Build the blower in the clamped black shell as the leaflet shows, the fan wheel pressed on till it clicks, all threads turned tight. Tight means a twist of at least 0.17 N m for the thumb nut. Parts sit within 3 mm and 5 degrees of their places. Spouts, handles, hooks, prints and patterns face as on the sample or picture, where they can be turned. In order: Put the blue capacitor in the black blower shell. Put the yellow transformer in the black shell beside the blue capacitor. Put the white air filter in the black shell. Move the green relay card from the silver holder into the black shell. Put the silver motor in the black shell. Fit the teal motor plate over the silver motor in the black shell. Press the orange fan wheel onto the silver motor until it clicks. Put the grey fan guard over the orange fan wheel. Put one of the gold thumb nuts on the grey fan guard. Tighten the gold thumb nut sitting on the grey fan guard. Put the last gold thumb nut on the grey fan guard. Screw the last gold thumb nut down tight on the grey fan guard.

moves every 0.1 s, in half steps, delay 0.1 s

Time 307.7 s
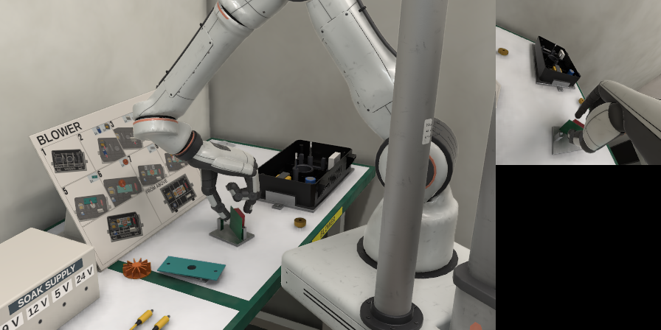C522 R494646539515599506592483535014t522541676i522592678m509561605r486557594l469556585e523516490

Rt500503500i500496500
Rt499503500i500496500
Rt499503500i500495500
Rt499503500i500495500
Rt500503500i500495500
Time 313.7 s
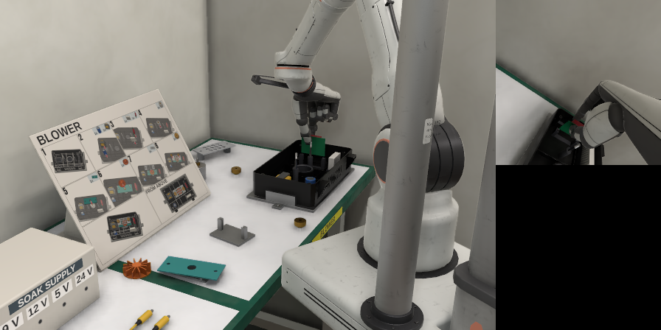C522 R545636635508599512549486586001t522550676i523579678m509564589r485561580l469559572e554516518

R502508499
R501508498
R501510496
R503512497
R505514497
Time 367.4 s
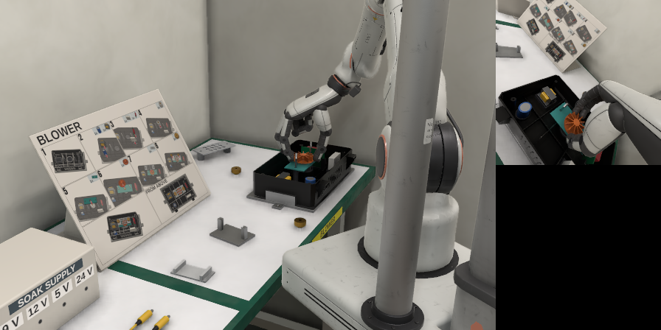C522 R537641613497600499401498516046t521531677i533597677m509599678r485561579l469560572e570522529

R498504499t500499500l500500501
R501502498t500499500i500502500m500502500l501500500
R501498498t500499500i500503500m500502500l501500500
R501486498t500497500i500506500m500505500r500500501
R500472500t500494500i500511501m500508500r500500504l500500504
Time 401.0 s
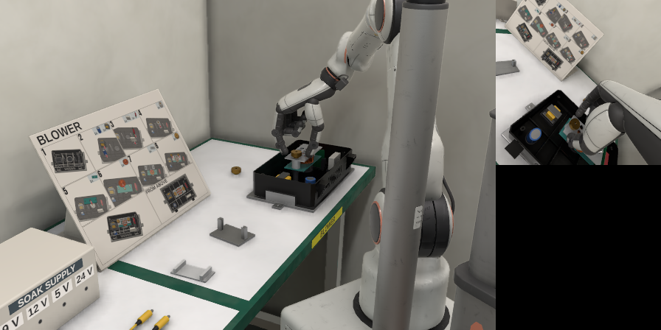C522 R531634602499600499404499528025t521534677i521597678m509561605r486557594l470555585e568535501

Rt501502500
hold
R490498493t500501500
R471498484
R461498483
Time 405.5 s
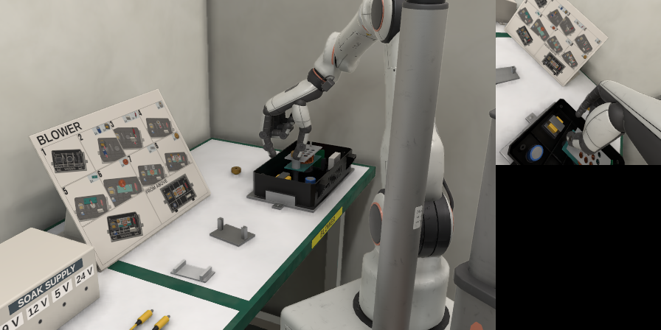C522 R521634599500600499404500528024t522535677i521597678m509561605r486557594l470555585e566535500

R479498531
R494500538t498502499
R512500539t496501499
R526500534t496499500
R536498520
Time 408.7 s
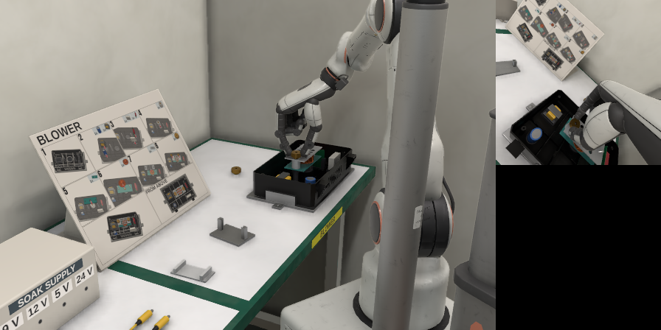C522 R531634602499600499404500528007t521546676i522586678m509562597r486557587l470556578e568535502

Rm500500496r500501496l500501497
hold
Rm500500496r500501496l500501497
R502496499
R503496497m500501497r499502498l500501498
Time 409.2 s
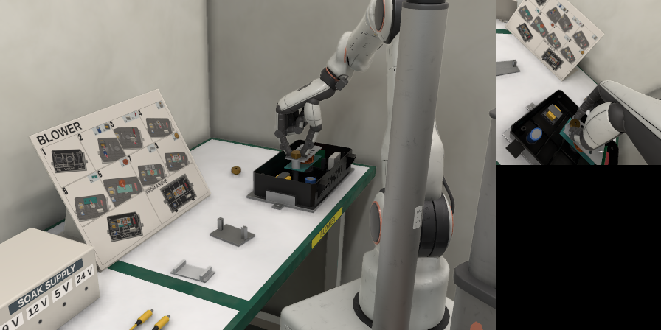C522 R531634602499600499404500528007t521546676i522586678m509562591r486559581l469558573e568535502

hold
Rm500502498r499502499l500501499
hold
hold
R502496499500522500500
R502496499500546500500
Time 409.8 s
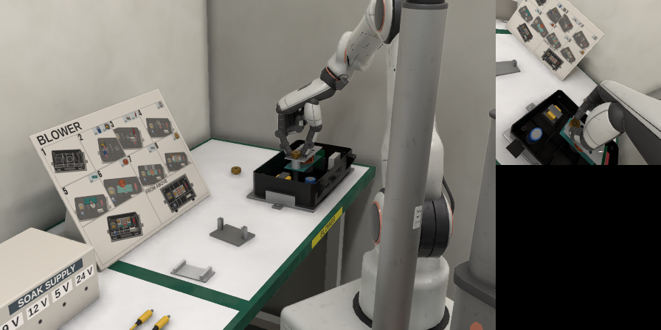C522 R531634602499600498406500534008t521547676i522586678m509564589r485561580l469559572e568535500

R503496497501554498500
R503496497502554499500
R501496498502554499500
R503496497502554499500
R503496497502550499500t505523492r500501499
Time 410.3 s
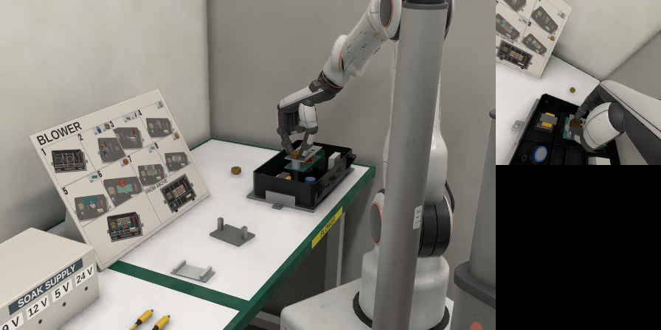C522 R531634601499600498438501579008t521547676i522587678m509564589r485561580l469559572e568531486

R503494497502546499500
R501494498501542498500
R501494498501540498500
R501494498502538499500
R499494496502536499500
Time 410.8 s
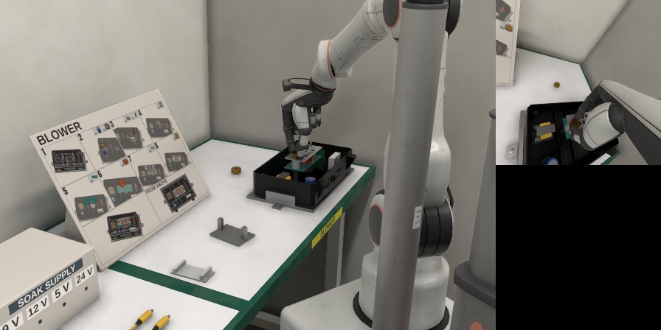C522 R532634601499600498470501595008t522547676i522587678m509564589r486561579l469559572e567530480

R499494498501536498500
R499496498500536500500
R499496498500540500500
R499496498501544498500
R499496498501546498500
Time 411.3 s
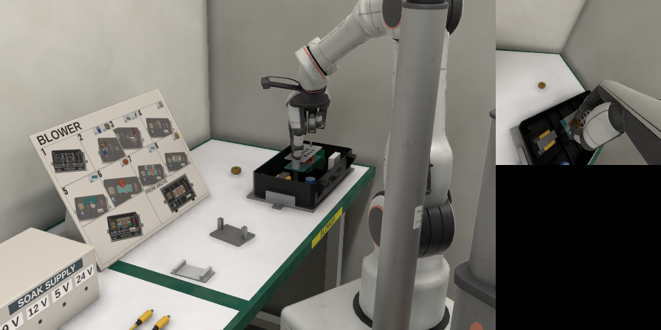C522 R532634601499600499511502599007t521547676i522587678m509564589r486561579l469559572e566530479

R499496498501550498500
R499496498499554498500
R501496498499554498500
R501496498501554498500
R501496498501556498500
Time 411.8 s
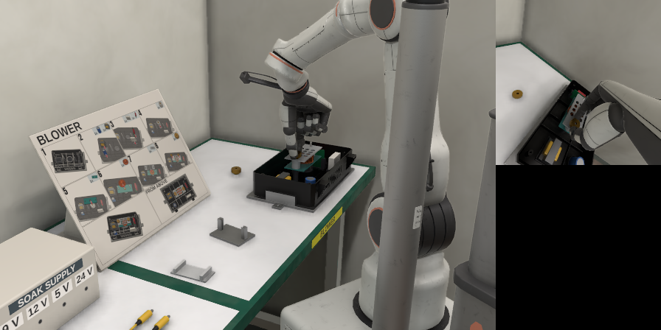C522 R532634601499600499553501585007t520547676i523587678m509564589r486561579l469559572e562531485

R501496498499554498500
R501498498498554499500
R501498498498554499500
R501498496499554498500
R501500496499554498500t507523493
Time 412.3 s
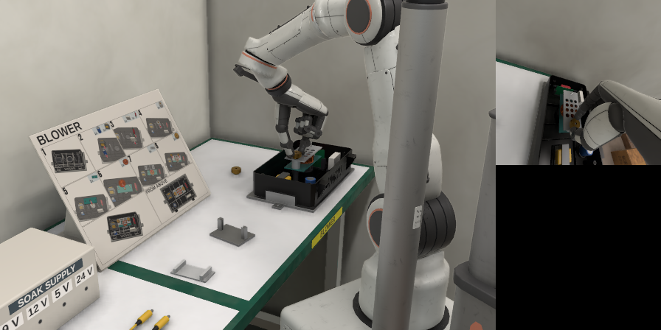C522 R532634602499600500589501547007t518547676i523587678m509564589r486561579l469559572e554535497

R503500497498552499500
R503500497496542499500t509523493
R501500496496522499500
R501498498502490501500t511524492
hold
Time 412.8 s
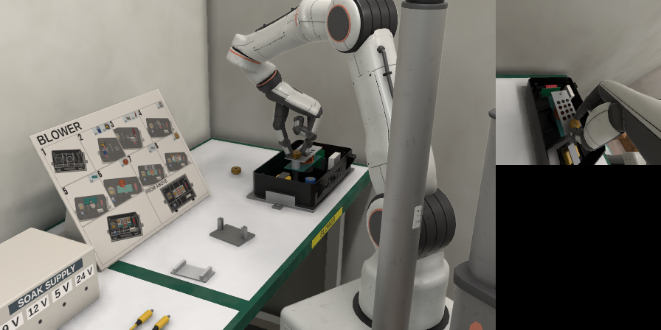C522 R532634602499600500597501523008t517546676i523586678m509564589r486561579l469559572e550538504

hold
hold
Rt511524492i503476491
R501500498500506500500
R501500498500522500500
R501500498500528500500
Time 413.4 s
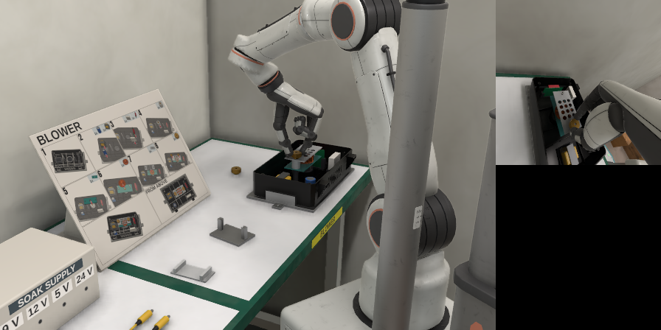C522 R532634602499600500597501523008t519546676i523586678m509564589r486561579l469559572e550539504

R501500498500518500500
hold
R501500498t513524492
hold
Rt508515496i501485495
R501502498t501503499i500497499
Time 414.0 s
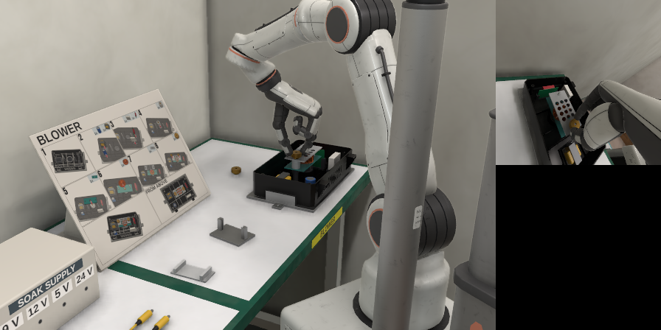C522 R532634602499600500599501513009t517546676i523587678m509564589r486561579l469559572e549540506

Rt500499500i500501500
R501500498t501498500i500501500
R502498499t501498500i500501500
R502496499t501498500i500501500
R502490499t502493500i500507499m500498504r500498503l501498503
R501478498t503491500i499510499m500499506r500499505l500498505
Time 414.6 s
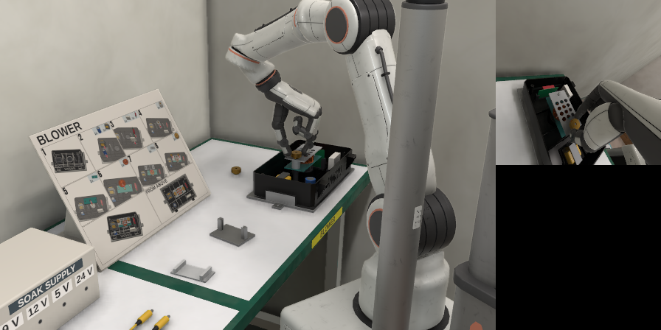C522 R532633602499600500599501512015t518542676i523591678m509564590r486561580l469559573e549540506

R497466503500494500500i499507500m500497511r500496506l501497508
R484460514500480500500t502497501m499498510r500498508l501498507
R470466525498466499500m499500508r500500505l501500504
R455480535498456499500m500500503r500501505l501500502
R444494543500450500500m500501503r500500503l501500503
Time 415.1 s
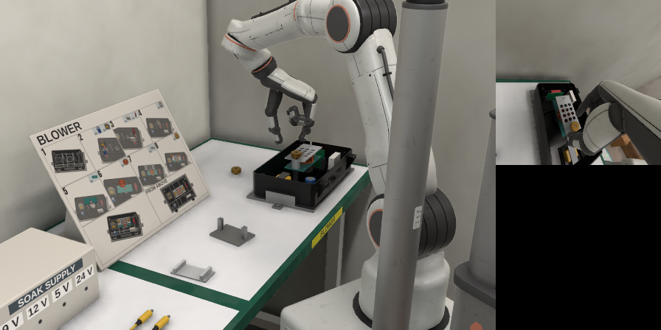C522 R525625607500600499594501534024t521535677i522599678m509561603r486558590l469556582e548540505

R440504543502446501500r500500503
R440508543502446501500r500499502
R441514540503446503500m500500501r500499502
R440522537503446503500r500499501
R438528535503446503500
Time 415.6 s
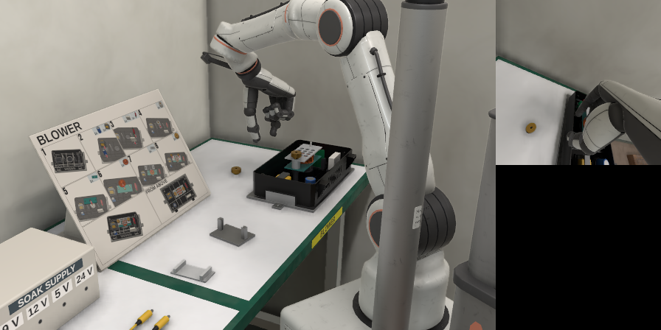C522 R507630620501600498561501579024t521535677i522599678m509561605r486557594l470556584e545541507

R438536535501446502500
R439548531501446502500
R447556527503450505500
R464558517503460505500
R481554509503472505500
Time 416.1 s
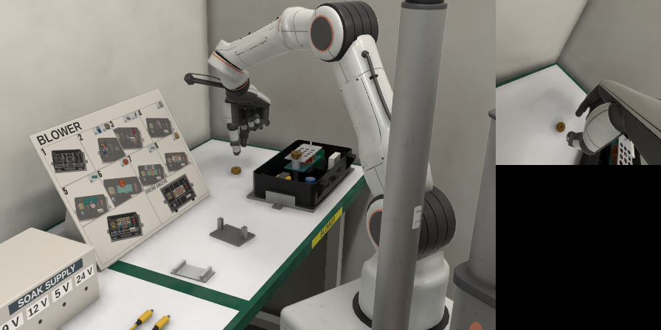C522 R494642627502600498523502597024t521535677i522599678m509561605r486557594l470556584e543545512

R493540502503484505500
R501526498
R502510499
hold
hold
